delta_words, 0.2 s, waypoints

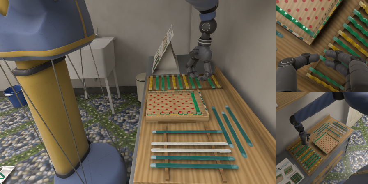R 277 417 900, -13 99 0, -46 -6 89, 14, tips 0 -19 159, 15 17 160, -15 18 160. Base. Camera 499, -4 46 89, 100 9 0

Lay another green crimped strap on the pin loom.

R right 20 away 50 tipaway 1 ccw 45 tipleft 1 close 1t500500500i500500500m500500500 B500500500
